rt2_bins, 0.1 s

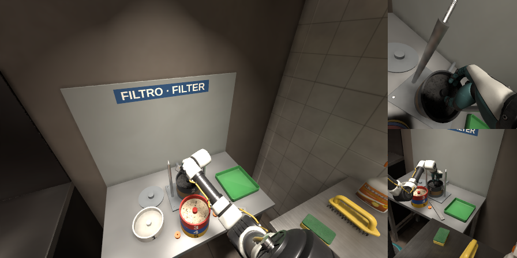R 521 -393 147, 0 0 -100, 98 -18 0, 36, tips 15 21 124, 24 72 125, 6 72 125, -10 40 66, -22 39 60. Base. Camera 62 -62 790, 66 -54 -52, -63 -78 0

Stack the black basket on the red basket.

0 127 128 121 128 128 128 158 128 128 128 128 128 128 128 128 128 128 128 128 128 128 128 128 128 128
